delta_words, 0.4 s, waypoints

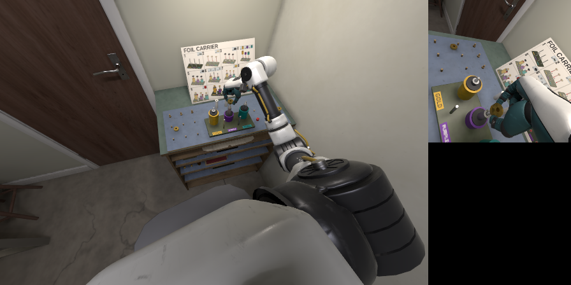R 81 507 544, 0 100 0, -82 0 57, 12, tips 15 29 124, 15 65 125, 6 45 63, -10 42 56, -22 42 51. Base. Camera 672, 0 86 52, 100 0 0

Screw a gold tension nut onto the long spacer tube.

R left 1 down 4 near 1 tipaway 0 close 12t501510498i502489497m500499500r500499501l500500500 B500500500
